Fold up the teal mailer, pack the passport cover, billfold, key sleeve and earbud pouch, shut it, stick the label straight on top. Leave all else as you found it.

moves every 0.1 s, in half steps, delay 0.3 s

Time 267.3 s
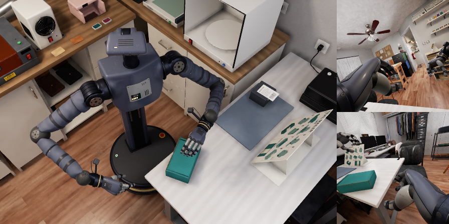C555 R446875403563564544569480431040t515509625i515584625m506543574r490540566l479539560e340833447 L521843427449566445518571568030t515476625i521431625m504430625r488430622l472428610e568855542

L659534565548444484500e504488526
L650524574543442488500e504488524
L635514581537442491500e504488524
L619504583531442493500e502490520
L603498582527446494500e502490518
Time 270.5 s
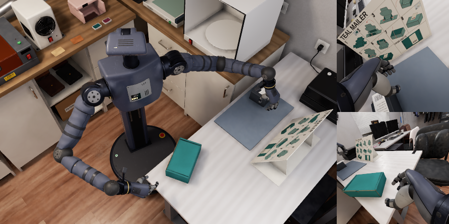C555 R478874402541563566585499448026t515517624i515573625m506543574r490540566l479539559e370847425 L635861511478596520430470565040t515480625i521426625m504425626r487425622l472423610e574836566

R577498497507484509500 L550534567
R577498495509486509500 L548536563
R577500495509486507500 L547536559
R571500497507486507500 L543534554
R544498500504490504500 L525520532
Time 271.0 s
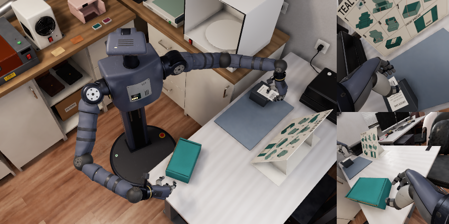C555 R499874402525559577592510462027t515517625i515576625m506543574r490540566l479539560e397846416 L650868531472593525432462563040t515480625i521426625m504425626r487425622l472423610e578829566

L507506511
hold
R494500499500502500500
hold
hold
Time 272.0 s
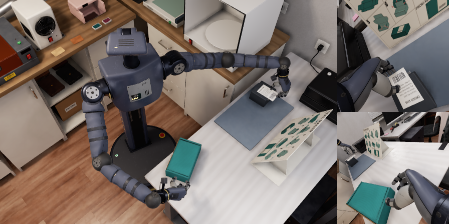C555 R513873402515555582594517472027t515517625i515576625m506543574r490540566l479539560e418842414 L659875542472593525432463563040t515480625i521426625m504425626r487425622l472423610e580826563

hold
hold
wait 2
Le500518484
Le499530472
Le501526470
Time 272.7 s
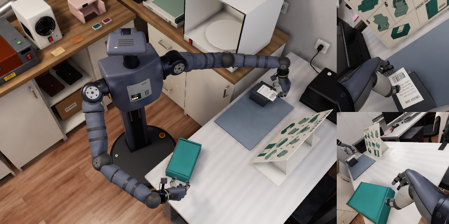C555 R513873402515555582594517472027t515517625i515576625m506543574r490540566l479539560e418842414 L658874542472593525432463563040t515480625i521426625m504425626r487425622l472423610e580826563

L500498500e503522468
Le501522466
Le501518466
hold
L500500500
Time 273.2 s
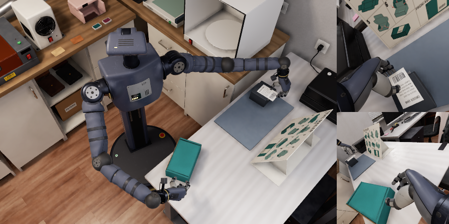C555 R513873401515555582594517472027t515517625i515576625m506543574r490540566l479539560e418842414 L658874542472593525431463563040t515481625i521426625m504425626r487425622l472423610e580831556

Le501502494
R498500502
hold
L500500500
L504518496
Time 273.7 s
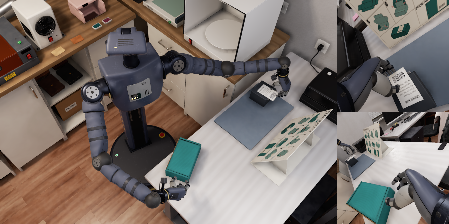C555 R513873402515555582594517472027t515517625i515576625m506543574r490540566l479539560e418842414 L658874542472593525432463563040t515481625i521426625m504425626r487425622l472423610e580834552

L511538491
L509544493502502500500
L500536502
L487520511
L480504518
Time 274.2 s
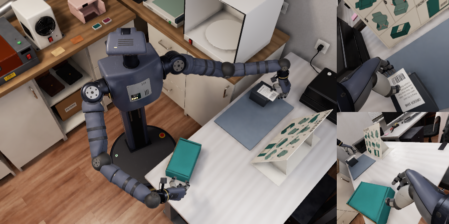C555 R513873402515555582594517472027t515517625i515576625m506543574r490540566l479539560e418842414 L659879541472593525432463563040t515481625i521426625m504425626r487425622l472423610e581834550

L485498515
L493498505
hold
hold
L500496500t500495500i500503500m500503500r500503500l500501500
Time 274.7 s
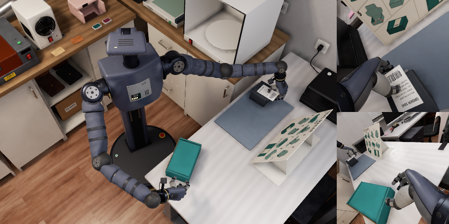C555 R513873402515555582594517472027t515517625i515576625m506543574r490540566l479539560e418842414 L657883544473593526432462563040t515481625i521426625m504425626r487425622l472423610e578838552

L500488500t500493500i500505500m500505500r500505500l500504500
L500486500498500498500t500493500m500505500r500505500
L500488498496500496500t500494500i500505500m500506500r500505500l500504500
L502490498t500495500i500505500m500506500r500505500l500505500
L502492498496500498500t500495500i500505500m500505500r500505500
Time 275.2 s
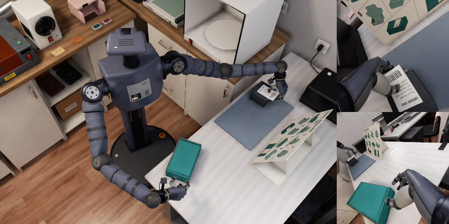C555 R513873402515555582594517472027t515517625i515576625m506543574r490540566l479539560e418842414 L657882544472593526432462563034t515477625i521428625m504428626r488428622l472424610e578838552

L502492498496500496500t500495500i500505500m500506500r500505500l500505500
L500494498496500496500t500495500i500505500m500506500r500505500l500506500
L502496498t499495500i500505500m500506500r500505500l500506500
L502498498498500498500t499495500i500506500m500506500r500505500l501506500
L502498498496500496500t500495500i500506500m500506500r500505500l501506500
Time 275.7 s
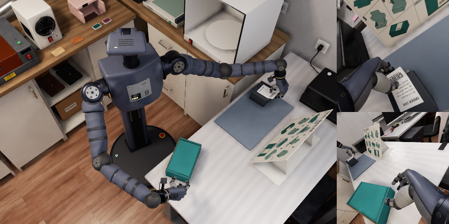C555 R513873402515555582594517472027t515517625i515576625m506543574r490540566l479539560e418842414 L658880543476594523431466564018t516469625i521436625m504436626r488435622l472431610e577839553

L502500498t500495500i500506500m500506500r500505500l500506500
L502500496496500498500t500494500i500506500m500506500r500505500l500506500
L502500496496500496500m500502500r500506500l500506500
L502500498496500496500t501490496i499504498m500502498r500507500l500507500
Lt502482492i499508496m500503497
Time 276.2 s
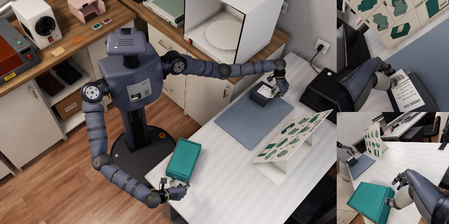C555 R513873402515555582594517472027t515517625i515576625m506543574r490540566l479539560e418842414 L658879543478595521430470565002t515462625i521444626m504445626r488443622l473441610e577840553

L500502498498500498500t503476489i499510495m500505497
L500498498i499509496
L496486504m500506497
L491472507t502479491
L487464511i499510496m501506497
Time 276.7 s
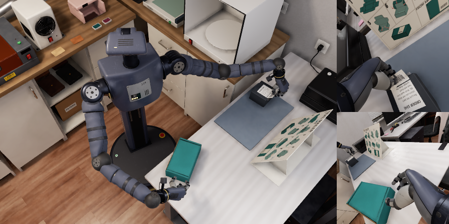C555 R513873402515555582594517472027t515517625i515576625m506543574r490540566l479539560e418842414 L659880542481596518429474566000t515459624i521447625m504447625r487451622l472449610e576841554

L482464516
L478464520
L476464522
L478462522500500500500
L478462520
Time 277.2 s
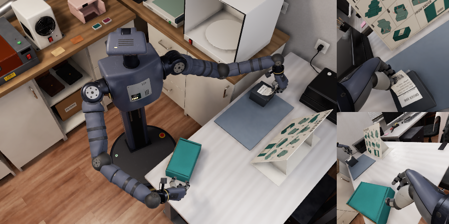C555 R513873402515555582594517472027t515517625i515576625m506543574r490540566l479539560e418842414 L656873545482597518429474566000t515458624i520447625m504447625r487451622l472449610e575842556

L480458518500500500500
L480454516498500500500
L482450516
L483454514
L489472509
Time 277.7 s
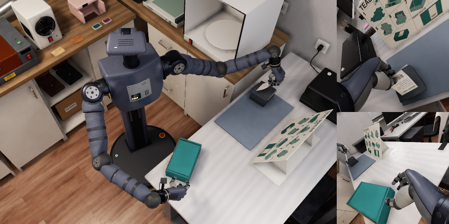C555 R513873402515555582594517472027t515517625i515576625m506543574r490540566l479539560e418842414 L650862550482597518429475566000t515458624i520447625m504447625r487451622l472449610e573843560

hold
hold
L500500500
L495500493500502498500
L471500463495512491500e480532500
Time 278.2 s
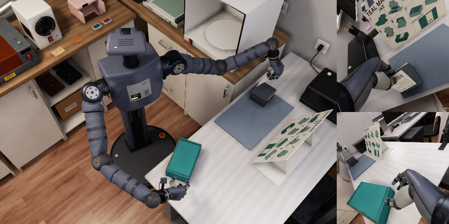C555 R513873402515555582594517472027t515517625i515576625m506543574r490540566l479539560e418842414 L646853553482597517429476566000t515458624i520447625m504447625r487451622l472449610e573841562

L444504432491522487500e461550512
L431506419489528485500e451550528
L430506415490530483500e450538538
L432506415488530483500e452526544
L432506415487530485500e457524532
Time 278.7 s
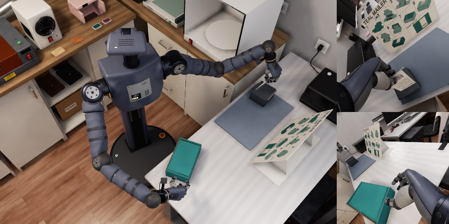C555 R513873402515555582594517472027t515517625i515576625m506543574r490540566l479539560e418842414 L641854545489598515434482573000t515458624i520447625m504447625r487451622l472449610e569847563

L430508415487528485500e461534506
L432508415487528485500
L435508420487530485500
L437506426489530485500t502481492
L438506432493532489500
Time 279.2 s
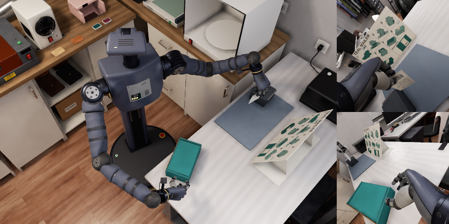C555 R513873402515555582594517472027t515517625i515576625m506543574r490540566l479539560e418842414 L623855522509599506455499589000t515458624i520447625m504447625r487451622l472449610e557856571

L442506436496534496500
L444504438500534498500
L443504442502534498500
L445504447502536500500
L446504451502536500500
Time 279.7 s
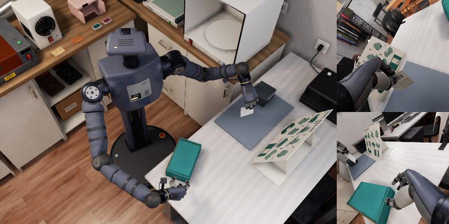C555 R513873402515555582594517472027t515517625i515576625m506543574r490540566l479539560e418842414 L606857501520598494483509598000t515458624i520447625m504447625r487451622l472449610e551862567

L448504453502534500500
L450502453502534500500
L450502455502536498500e518496478
L446504457502536498500
L443504461502534500500
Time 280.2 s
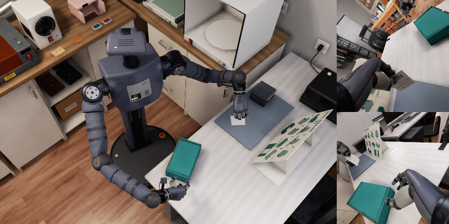C555 R513873402515555582594517472027t515517625i515576625m506543574r490540566l479539560e418842414 L591858486518598490517507598000t515458624i520447625m504447625r487451622l472449610e555861564

L445502463500534498500
L445502465500534498500
L445502465502534500500
L445502465502536500500
L445504465502536498500e516498459
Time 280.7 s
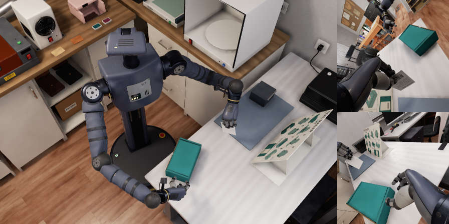C555 R513873402515555582594517472027t515517625i515576625m506543574r490540566l479539560e418842414 L576859474516598487548504587000t515458624i520447625m504447625r487451622l472449610e560859559

L445504467502534498500e510502457
L445502469500534498500e510500455
L444502471500534498500e508500455
L443502470500534498500e508498453
L443502470500536498500e518484458
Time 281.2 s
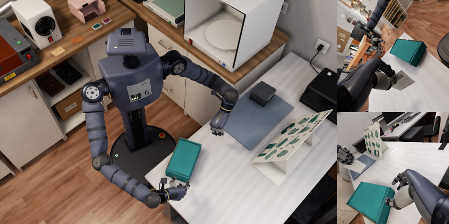C555 R513873402515555582594517472027t515517625i515576625m506543574r490540566l479539560e418842414 L561860465513598484575501567000t515458624i520447625m504447625r487451622l472449610e565858549

L444502473502536498500e518482458
L452502477502534500500e508490455
L458500480500534498500e508490457
L459500482501530492500e514480457
L459502482503524484500e510482453
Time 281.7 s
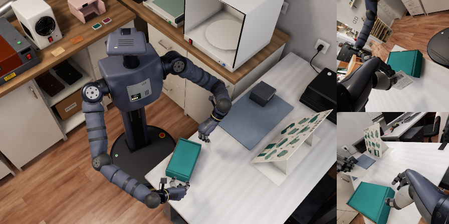C555 R513873402515555582594517472027t515517625i515576625m506543574r490540566l479539560e418842414 L545861456510598482592497538000t515458624i520447625m504447625r487451622l472449610e569855536

L459502482504518476500e507480446
L456502482503516472500e509474443
R500500500 L455502484503514470500e508470438
L457502484503514468500e502468434
L459502484501514468500e498466434
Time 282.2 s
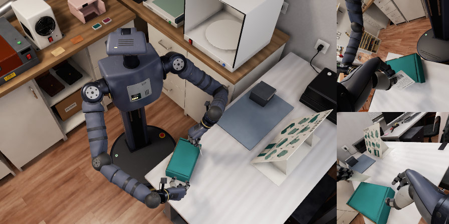C555 R513873402515555582594517472027t515517625i515576625m506543574r490540566l479539560e418842414 L534861451517597482598485513000t515458624i520447625m504447625r487451622l472449610e571850522

L461502486501514470500e494466433
L463502488503514470500e490464433
L465502489503514468500e486462432
L467504489503514468500e480460432
L467504489503514470500e476460433
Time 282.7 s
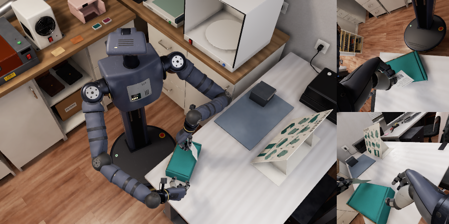C555 R513873402515555582594517472027t515517625i515576625m506543574r490540566l479539560e418842414 L523862447543588480590456499000t515458624i520447625m504447625r487451622l472449610e572841504

L465502489503514470500e470458433
L467502489503514468500e464456432
L467506489503514468500e462456436
L467512491503512472500e457460442
L474522496502510482500e468470461
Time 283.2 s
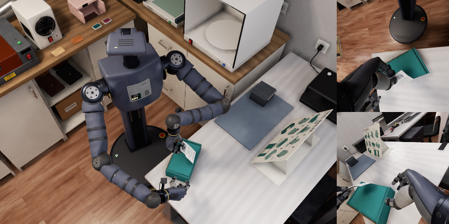C555 R513873402515555582594517472027t515517625i515576625m506543574r490540566l479539560e418842414 L515862443564572475572432486000t515458624i520447625m504447625r487451622l472449610e566830485

L486530499501504492500e486478481
L496520502500502498500e497488494
L500506502
hold
hold
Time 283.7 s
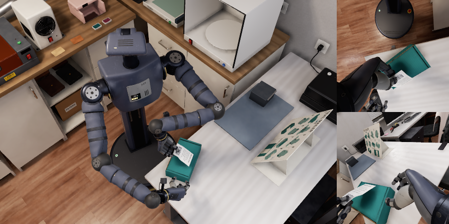C555 R513873402515555582594517472027t515517625i515576625m506543574r490540566l479539560e418842414 L508866441576557470553418479000t515458624i520447625m504447625r487451622l472449610e557821472

hold
hold
hold
L502500502
hold
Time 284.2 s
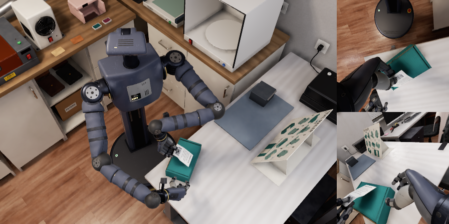C555 R513873402515555582594517472027t515517625i515576625m506543574r490540566l479539560e418842414 L508867441576557469553418478000t515458624i520447625m504447625r487451622l472449610e557820472

hold
hold
R511502511494496499500 L506508497e502492500
R522504520488490497500 L513516493t502482493e506490503
R526504525486488495500 L515518493502500500500e508488503
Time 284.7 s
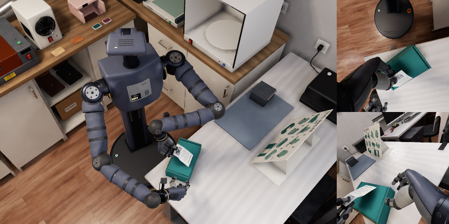C555 R513873402515555582594517472027t515517625i515576625m506543574r490540566l479539560e418842414 L508867441576557469553418478000t515458624i520447625m504447625r487451622l472449610e557820472

R526504525486490495500 L513516495e506490503
R526504525486490497500 L506514497e502490500
R524506524486490497500 L500514498500500500500e498486496
R524506524486490495500 L494516501e493486491
R524506524486490495500 L487520505e489496491
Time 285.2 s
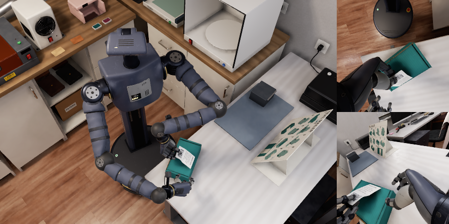C555 R518875407510563577597511478027t515517625i515576625m506543574r490540566l479539560e421842415 L511871440576558470553418477000t515458624i520447625m504447625r487451622l472449610e559818473

R524506526486488497500 L485524507
R526504527484488497500 L485524507
R524506524484490495500 L487524507
R524506526486490495500 L489526505
R524506526486490497500 L489526505
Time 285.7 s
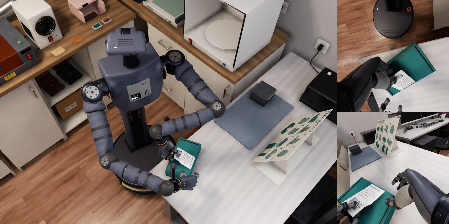C555 R525877414504573568599505488027t515517625i515576625m506543574r490540566l479539560e427842416 L508877441576557470553418477000t515458624i520447625m504447625r487451622l472449610e557817471

R522504522488490497500 L492524503
R513502513492494497500 L496516502
R504502504 Li500511495m500503498
Lm500501499
Lt501480491
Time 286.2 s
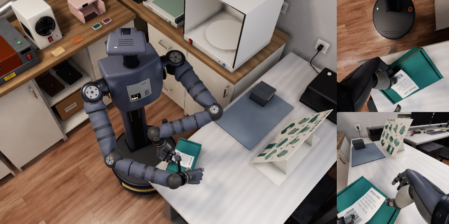C555 R531878420501581559600500497027t515517625i515576625m506543574r490540566l479539560e432842418 L506883442576557470553418478000t515458624i520447625m505450624r487451622l472449610e554821470

Li499510496
Lt500480491m499500500
L502504500
L504502500500504498500
L506502499500508498500m500499501
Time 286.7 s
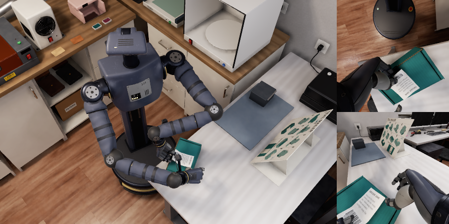C555 R531879420502581559600500497027t515517625i515576625m506543574r490540566l479539560e432842418 L506883442576558470553418478000t515459624i521447625m504450624r487451622l472449610e554821471

L508502499500510500500
L508502499502508498500
L508502499506502497500
L506504499511500495500
L504504498511500495500
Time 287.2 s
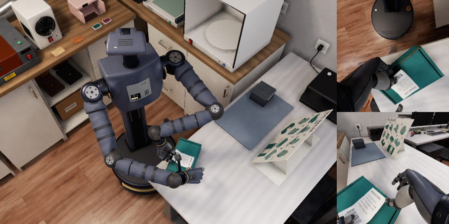C555 R531879420502581559600500497027t515517625i515576625m506543574r490540566l479539560e432842418 L506883442574558465552418475000t515458624i520447625m504449625r487451622l472449610e555821471

L504504498509500495500
hold
hold
R510510525
R515518550
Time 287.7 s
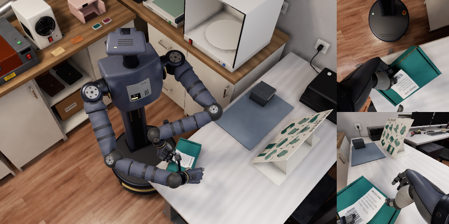C555 R531879420502581559600500497027t515517625i515576625m506543574r490540566l479539560e432842418 L506883441575558469549419468000t515458624i520447625m504449625r487451622l472449610e554820470

R515520552
R515518538e501510506
R510522523
R505520511
R502514502
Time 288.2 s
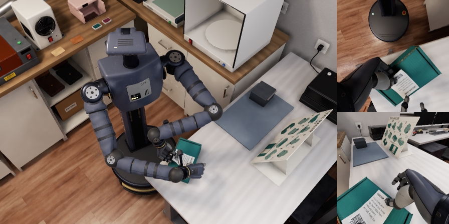C555 R533882429502581559600500497027t515517625i515576625m506543574r490540566l479539560e432845420 L507883441575558469549419468000t515458624i520447625m504449625r487451622l472449610e554820470

hold
R500510502
Rt497500499
hold
Rt496500499
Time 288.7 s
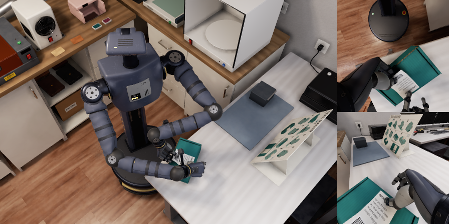C555 R534884431502581559600500497028t517517625i515576625m506543574r490540566l479539560e433846421 L507883441575558469549419468000t515458624i520448625m504449625r487451622l472449610e554820470

Lt500485494i500508497m500501499
Rt495501500 Lt500495498i500503499m500500499
Lt500501500i500499500m500499500r500499500l500499500
Lt500502500i500497500m500497500r500497500l500497500
Rt495501501 Lt500502500i500495500m500495501r500496500l500496500
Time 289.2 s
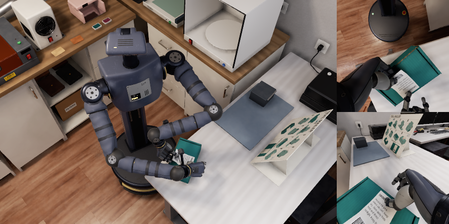C555 R534885431501581559600500497028t517517624i515576625m506543574r490540566l479539560e433846421 L507883441575558469549419468000t515459624i521448625m504449625r487451622l472449610e554821470

Lt500503500i500494501m500493501r500495500l500495500
Rt494501500 Lt500510500i500490501m500487501r500490500l500485500
Rt494501500 Lt500511499m500485501r500492499l500488500
Lt500508500m500484502r500492500
L502508502t500502500m501480503r500492501l500497499
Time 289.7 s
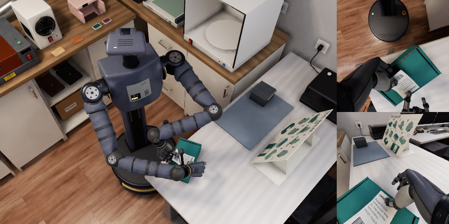C555 R534884431501581559600500497028t516517625i515576625m506543574r490540566l479539560e433846421 L507883441576558469549419468002t515463625i521443625m504450623r488447622l472445610e554821470

Rt494502500 Lm501478504r500489502
Lm501476505r500488502
Lm500475505r499487502
Rt493502499 L502512504m500476505r499487502
L504510504m500475505
